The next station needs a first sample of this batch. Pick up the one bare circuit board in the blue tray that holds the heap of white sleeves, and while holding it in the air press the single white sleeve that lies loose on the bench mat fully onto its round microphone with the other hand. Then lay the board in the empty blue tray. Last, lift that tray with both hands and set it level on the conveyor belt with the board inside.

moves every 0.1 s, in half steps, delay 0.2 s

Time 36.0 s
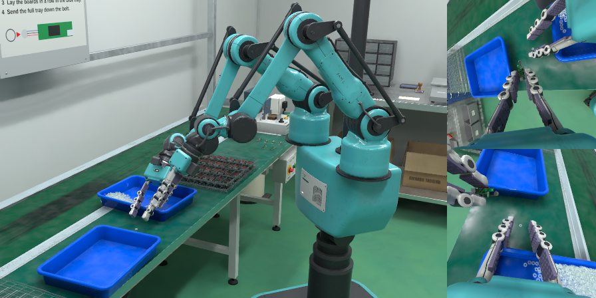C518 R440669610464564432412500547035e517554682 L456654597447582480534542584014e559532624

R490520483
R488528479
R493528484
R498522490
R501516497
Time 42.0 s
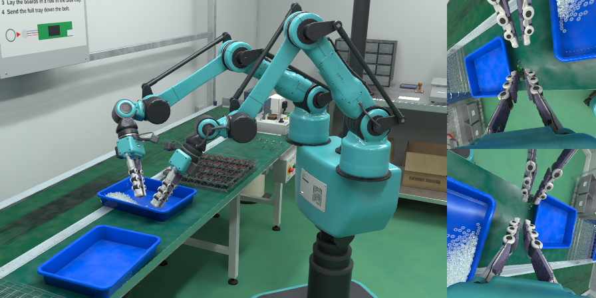C518 R440651609525582448466457416008e513560684 L456654597447582480534542584014e559532624

hold
hold
L501498502
L494502505
L484506507
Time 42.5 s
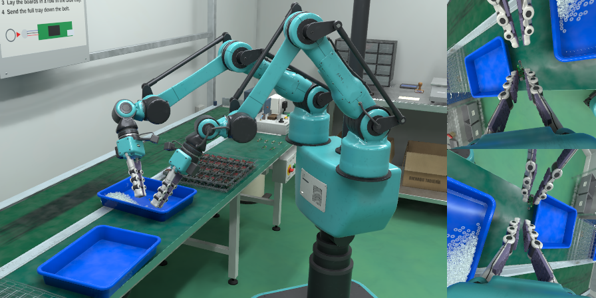C518 R440651609525582448466457416008e513560684 L456654597447582480534542584014e559532624

L474510512
L471512513
L471514513
L474512514
L479510512
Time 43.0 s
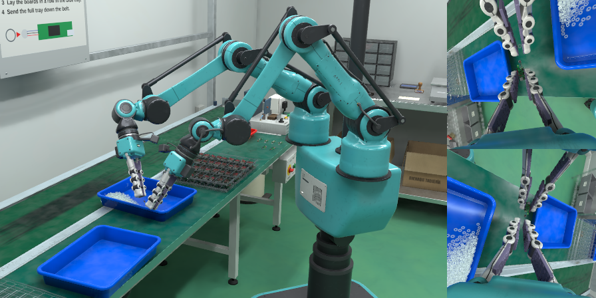C518 R440651609525582448466457416008e513560684 L451657599447582480534542584014e556535624

L484506509
L491502504
hold
hold
hold
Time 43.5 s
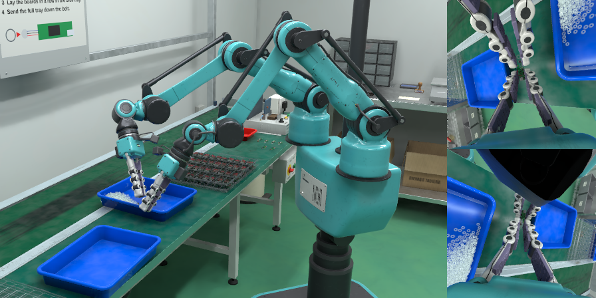C518 R440651609525582448466457416008e513559684 L447659601447582480534542584014e552538625

hold
R506502495
R510508489
R509512487
R505512491
hold
R502500499
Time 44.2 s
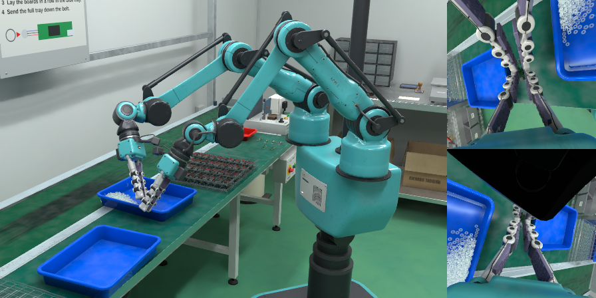C518 R441653608525582448466457416008e513560684 L447659601447582480534542584014e552538625

hold
hold
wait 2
R500500500
R497502499
R497502499
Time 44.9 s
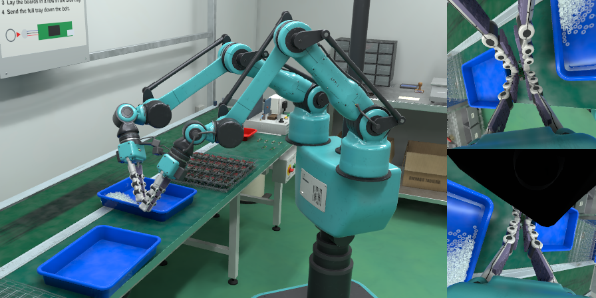C518 R441654607525582448466457416008e513561683 L447659601447582480534542584014e552538625

R497502499
hold
hold
R500500500
hold
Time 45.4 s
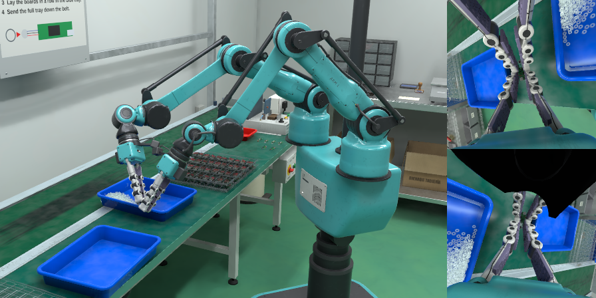C518 R441655607525582448466457416008e512562683 L447659601447582480534542584014e552539625

hold
R500500500
hold
hold
L503494503501502502500
R500500500
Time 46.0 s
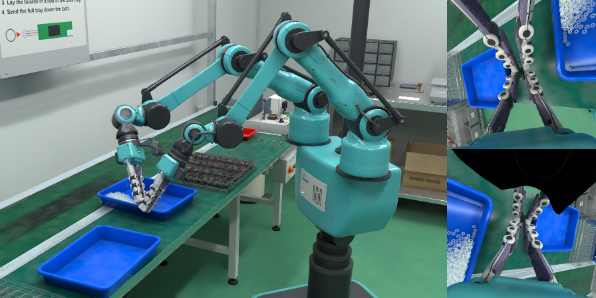C518 R441655607525582448466457416008e512562683 L447659601447582480534542584014e552539625

hold
hold
hold
R500500500
hold
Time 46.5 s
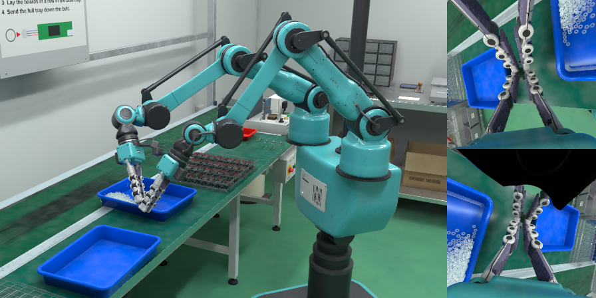C518 R441655607525582448466457416008e512562683 L447659601447582480534542584014e552539625

hold
R500502500
hold
hold
hold
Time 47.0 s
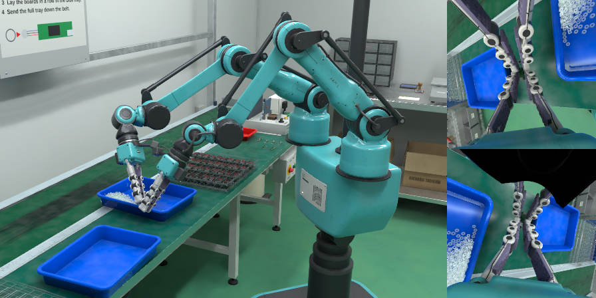C518 R441655607525582448466457416008e512563683 L447659601447582480534542584014e552539625

R499500498
L503492501
hold
R500500500
hold
